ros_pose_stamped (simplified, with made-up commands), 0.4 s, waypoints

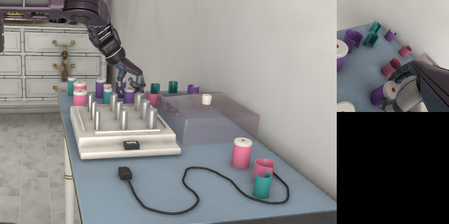R 491 120 52, 0 0 -100, 97 26 0, 33, tips 13 14 104, 20 61 105, 5 57 105, -9 34 55, -18 33 50. Base. Camera 579 -1242 418, 3 95 -30, 100 -1 7
pose: {position: {x: 0.4910, y: 0.1196, z: 0.0522}, orientation: {x: -0.609, y: -0.793, z: -0.001, w: 0.001}}
gripper: {position: 0.0329}
thumb: {thumb_x: 0.0129, thumb_y: 0.0136, thumb_z: 0.1044}
index: {index_x: 0.0196, index_y: 0.0613, index_z: 0.1053}
middle: {middle_x: 0.0051, middle_y: 0.0569, middle_z: 0.1054}
ring: {ring_x: -0.0086, ring_y: 0.0340, ring_z: 0.0553}
little: {little_x: -0.0181, little_y: 0.0329, little_z: 0.0499}
base: {forward: 0.0000, left: 0.0000, turn_left: 0.000}

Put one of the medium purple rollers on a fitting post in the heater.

pose: {position: {x: 0.4916, y: 0.1066, z: 0.0944}, orientation: {x: -0.609, y: -0.793, z: -0.001, w: 0.001}}
gripper: {position: 0.0146}
thumb: {thumb_x: 0.0128, thumb_y: 0.0264, thumb_z: 0.1025}
index: {index_x: 0.0189, index_y: 0.0538, index_z: 0.1040}
middle: {middle_x: 0.0052, middle_y: 0.0514, middle_z: 0.1034}
ring: {ring_x: -0.0086, ring_y: 0.0340, ring_z: 0.0519}
little: {little_x: -0.0170, little_y: 0.0329, little_z: 0.0470}
